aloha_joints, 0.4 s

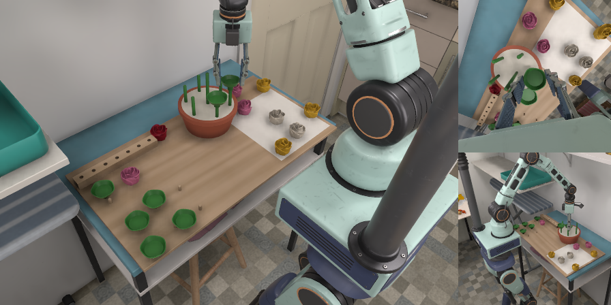R joints 3 33 -10 107 7 40 25, 498 -92 964, 0 -1 -100, -66 -75 1, 52. Torso joints 429. Base. Camera -146 531 1586, 50 -49 -72, -67 -74 3
[0.050, 0.581, -0.172, 1.861, 0.125, 0.706, 0.435, 0.38, 0.429, 0.000, 0.000, 0.000]

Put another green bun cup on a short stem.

[0.068, 0.639, -0.155, 1.860, 0.144, 0.664, 0.418, 0.33, 0.428, 0.000, 0.000, 0.000]
